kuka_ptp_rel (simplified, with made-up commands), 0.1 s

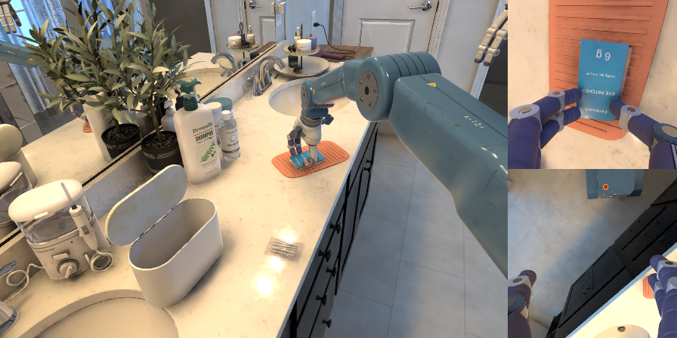R joints 161 0 87 0 -73 -90, 545 -225 1238, 0 0 -100, 0 100 0, 126, tips 0 -75 146, 12 74 147, -12 74 147. L joints 104 -7 42 -4 -43 20, 780 164 938, 33 4 -94, -93 -17 -33, 31, tips 0 28 145, 12 -20 147, -12 -21 145. Torso joints 782. Camera 19 533 1493, 78 -23 -58, -33 -94 -7

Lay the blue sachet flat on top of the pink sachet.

L: PTP_REL {A1 0.56, A2 -0.06, A3 0.88, A4 0.07, A5 0.30, A6 0.03}
L: GRIP(58.4)
L: SET_thumb({thumb_x 0.0, thumb_y 3.1, thumb_z -0.1})
L: SET_index({index_x 0.0, index_y -1.2, index_z 0.5})
L: SET_middle({middle_x 0.0, middle_y -3.1, middle_z 0.2})
